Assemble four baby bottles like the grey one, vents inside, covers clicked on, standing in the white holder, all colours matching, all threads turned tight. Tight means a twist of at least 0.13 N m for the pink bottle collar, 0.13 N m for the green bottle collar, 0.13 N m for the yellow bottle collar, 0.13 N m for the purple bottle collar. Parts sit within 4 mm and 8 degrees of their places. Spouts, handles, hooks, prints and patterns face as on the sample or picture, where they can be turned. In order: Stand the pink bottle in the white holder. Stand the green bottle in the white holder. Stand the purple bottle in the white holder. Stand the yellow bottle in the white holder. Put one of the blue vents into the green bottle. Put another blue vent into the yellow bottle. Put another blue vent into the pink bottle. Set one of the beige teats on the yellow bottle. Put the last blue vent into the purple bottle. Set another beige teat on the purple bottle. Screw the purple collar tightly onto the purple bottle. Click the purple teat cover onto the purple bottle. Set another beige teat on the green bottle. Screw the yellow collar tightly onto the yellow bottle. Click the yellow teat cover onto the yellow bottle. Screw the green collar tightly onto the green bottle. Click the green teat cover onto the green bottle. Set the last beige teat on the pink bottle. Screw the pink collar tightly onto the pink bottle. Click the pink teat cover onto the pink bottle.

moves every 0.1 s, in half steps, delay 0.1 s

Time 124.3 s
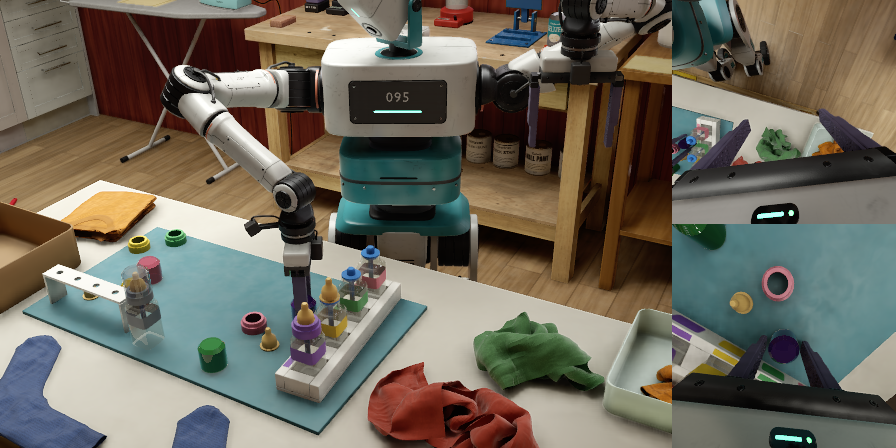C529 R473725567500600500504500600063e422621609 L604650591500600500599500488128e653601645

R500500500500498500483
hold
hold
hold
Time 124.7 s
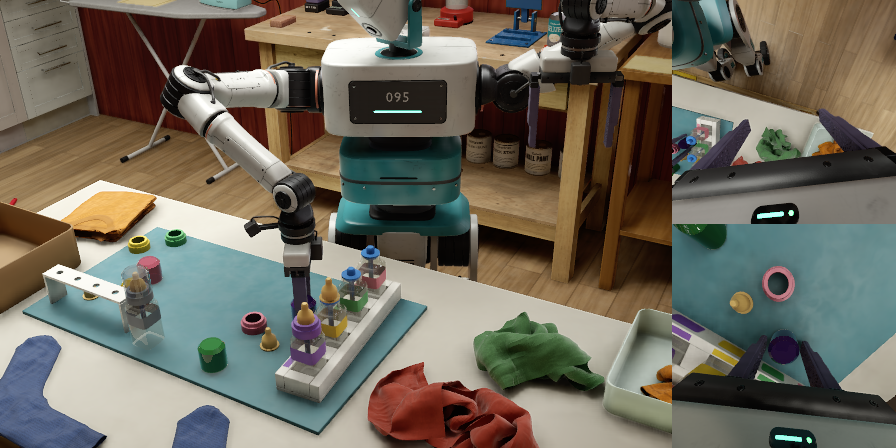C529 R473725567500600500503500600053e422621609 L604650591500600500599500488128e653601645

hold
hold
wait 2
R498472499500496500500
R498442493500488500500
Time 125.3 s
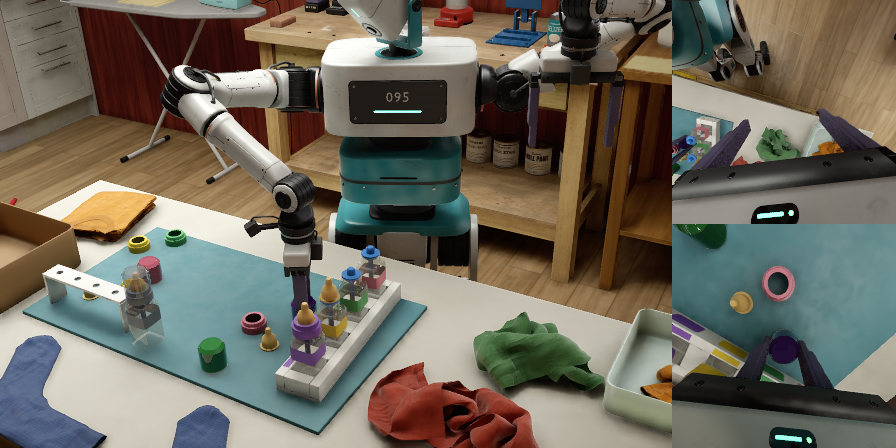C529 R473724567500600500503500600049e422621609 L604650591500600500599500488128e653601645

R493420481500480500500
R486408467502472501500
R482410447502470501500
R480420432500470500500
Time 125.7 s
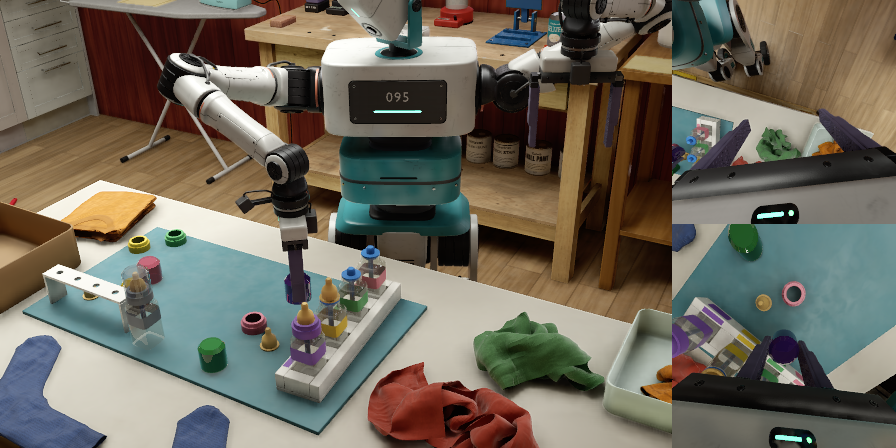C529 R471706561500600500486500599049e421616612 L604650591500600500599500488128e653601645

R483428422500468500500
R489432416500468500500
R501436413499468502500
R514440411499470502500
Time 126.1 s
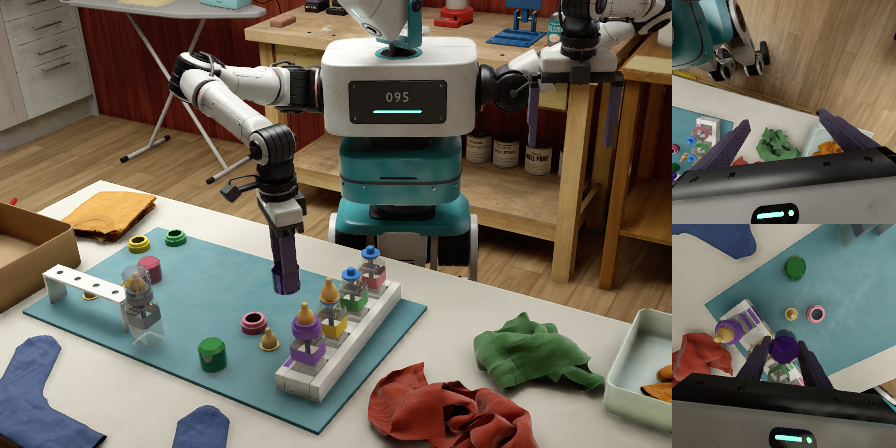C529 R468690544500600501463499593049e427614608 L604650591500600500599500488128e653601645

R525452413497472500500
R533466417497472500500
R533484428497476500500
R532498443499482502500
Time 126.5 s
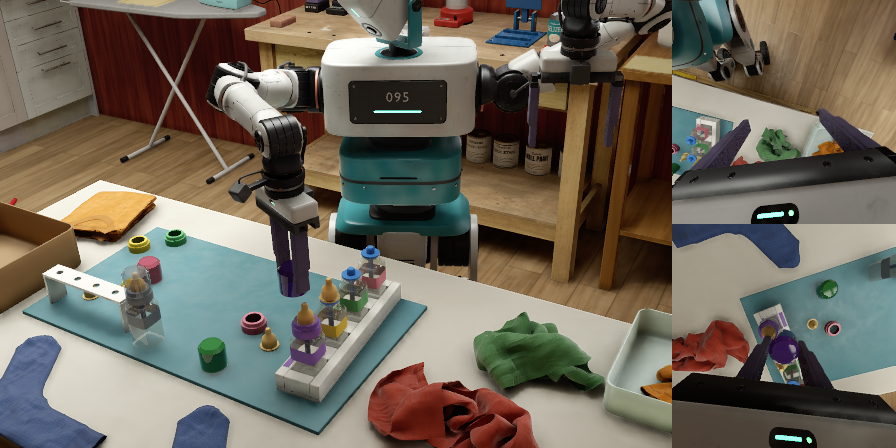C529 R474680526501600501444500583049e446617597 L604650591500600500599500488128e653601645

R519504466497490503500
hold
hold
hold
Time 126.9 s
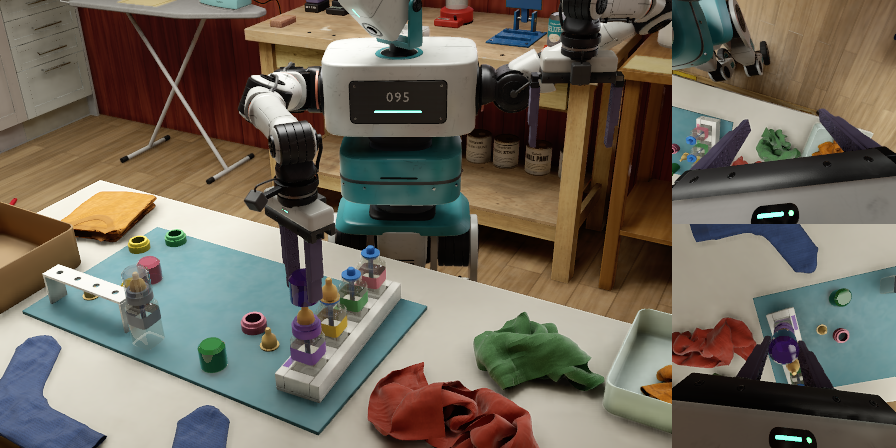C529 R478681520500600500438500579049e461622593 L604650591500600500599500488128e653601645

hold
hold
R498522499500500500492
R498544499
